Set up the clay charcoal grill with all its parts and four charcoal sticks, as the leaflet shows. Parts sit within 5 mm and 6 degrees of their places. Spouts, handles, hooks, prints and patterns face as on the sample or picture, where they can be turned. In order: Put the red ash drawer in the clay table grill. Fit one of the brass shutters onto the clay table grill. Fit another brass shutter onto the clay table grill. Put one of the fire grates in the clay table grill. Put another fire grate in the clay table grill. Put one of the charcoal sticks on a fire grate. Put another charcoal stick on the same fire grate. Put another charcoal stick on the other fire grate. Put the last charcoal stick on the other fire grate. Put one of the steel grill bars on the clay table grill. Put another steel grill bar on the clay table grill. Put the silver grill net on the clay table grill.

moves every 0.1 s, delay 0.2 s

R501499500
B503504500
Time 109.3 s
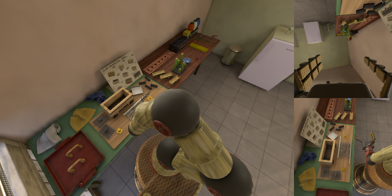C555 R517662368553511584416488554132e513560282

B511515500
B520528500
B527536500
B528537500
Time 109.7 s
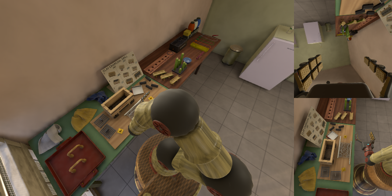C555 R516663368552511584416488553132e511560282

R499499500 B523531500
B513518500
hold
hold
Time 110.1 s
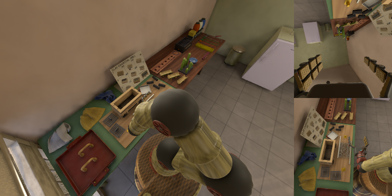C555 R518662368553510584416489554132e517560282

hold
hold
hold
hold
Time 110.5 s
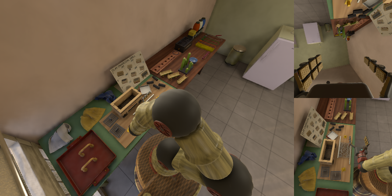C555 R517662368553511584416488554132e512560282

hold
hold
hold
hold
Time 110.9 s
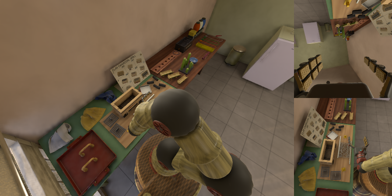C555 R517662367553511584416488554132e513560282

hold
hold
hold
Re504502497
R501498500e507504495
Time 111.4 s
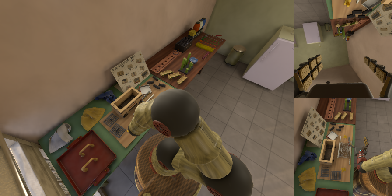C555 R517662368553511584416488554132e513560282

Re508504494
Re507504494
Re506504495
Re504503496
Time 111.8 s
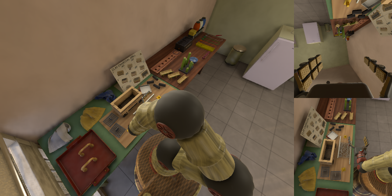C555 R517660368553511584416488554132e515559280

Re502502498
Re505504496
Re508505494
hold
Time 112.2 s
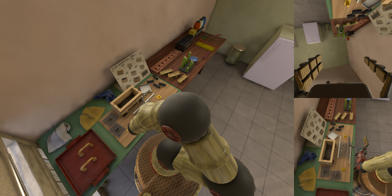C555 R517658368553511584416488554132e517559279

hold
R501498500
hold
hold
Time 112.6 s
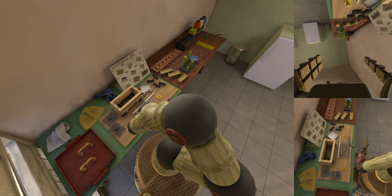C555 R517656368553511584416488554132e519558277

hold
hold
hold
hold
hold
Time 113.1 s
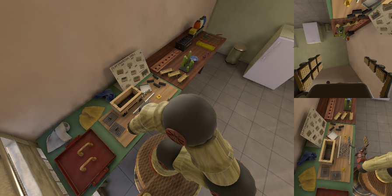C555 R517656368553511584416488554132e519558277

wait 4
R501500501500501502460
R500501502501502503460
R498503505502504506460
R497505507503506509500
R495506510503509512460
R494506511504510514460
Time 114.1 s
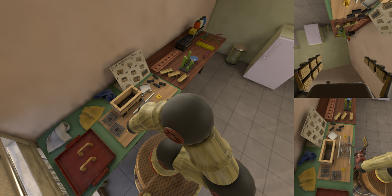C555 R516657369555512583419484556130e517559278

R494506512505510515460
R495507512506510515460
R495506512506511515460
R495505512506511515460
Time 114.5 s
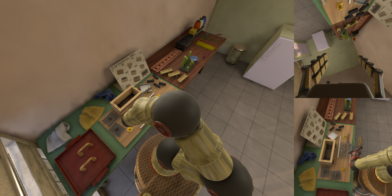C555 R514660373563518576432466565098e513562282

R494504512506511515462
R494504511507511515500
R494504511507511514500
R494504512507510514500
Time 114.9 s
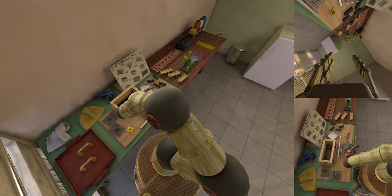C555 R511663378570525567452447570061e509564287

R495504512507511514500
R495504511507511515500
R494504511507511514500
R494504512507511514500
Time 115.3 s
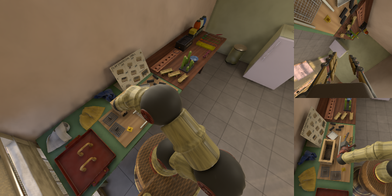C555 R508665383574533558475433570041e506566292

R494504512507512514500
R494504512508512514500
R494504511508512513500
R495504511508512513500
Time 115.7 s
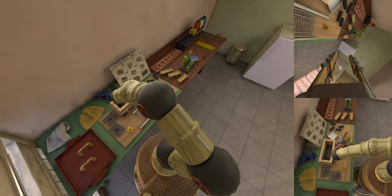C555 R506667388576542550501423564041e504568296

R494504511508512513500
R494504512507512513500
R494504512507512513500
R494504512508513513500
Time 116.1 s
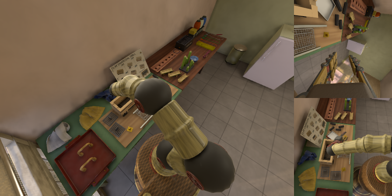C555 R503670393575551542526419552041e502570300

R494505511508513513500
R493504512507513512500
R494504512507513512500
R494504512508514512500
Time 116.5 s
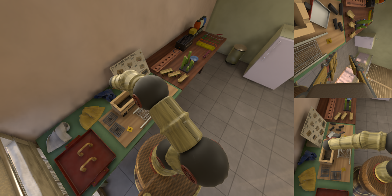C555 R500672398572560534549421537041e500571305

R494504511508514512500
R493504511507514512500
R493504512507514512500
R493504512507514512500
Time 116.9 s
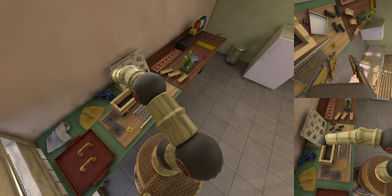C555 R497674403568569527567428517041e499573310

R493504512507514512500
R493504512507514512500
R493504512506515511500
R493504512506515511500
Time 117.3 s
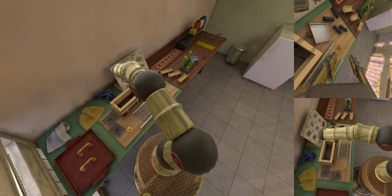C555 R494677408560577521579439495041e499574314

R492504513506515511500
R493505512506515511500
R493505512506515511500
R493504512506515511500
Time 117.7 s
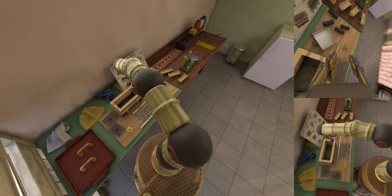C555 R490679414552584516584454472041e499576319

R493503512505516510500
R492504512505516510500
R492505513505516511500
R492504513505516511500
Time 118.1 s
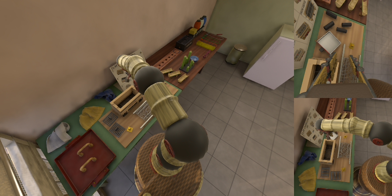C555 R487681419542590512581469451041e500578324

R492503513504516510500
R492504512504516510500
R492505513504517510500
R492506513503517510500
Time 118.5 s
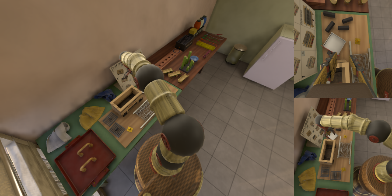C555 R484684425531595509571484431041e500580328

R492511512502517510500
R492519512501517509500
R492528512500516509500
R492535512499516508500
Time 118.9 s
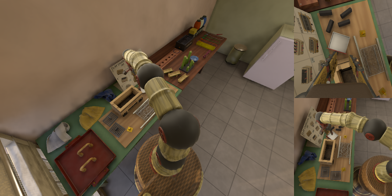C555 R480687431519598507553495416041e501583334

R494538510499515507500
R494533508499512505500
R496525504500508504500
R497514502501505503500
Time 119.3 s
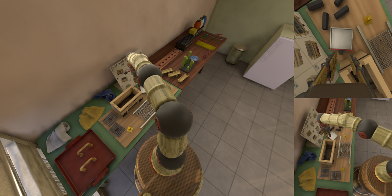C555 R477701436509600502533499406041e501592342

R499505500502503502500
R500500499501501501500
hold
hold
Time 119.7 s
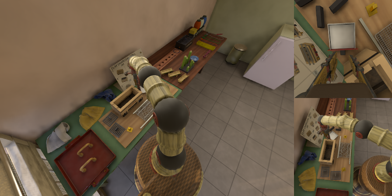C555 R476709438505600501524500403041e501596345

hold
hold
R500497498
R500496497
hold
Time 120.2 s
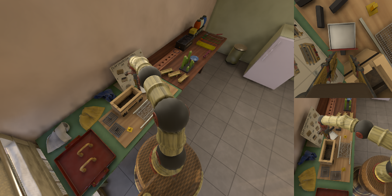C555 R476709438505600501525500403041e501596345

hold
hold
hold
R499498498
R498498498 B499499500
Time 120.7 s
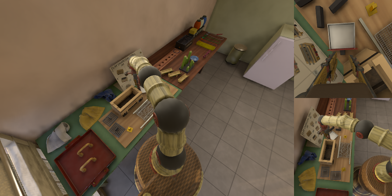C555 R476709438505600501525500403041e501596345

R497498498 B499498500
R497498498 B498497500
R496498498 B498496500
R495498497 B498495500
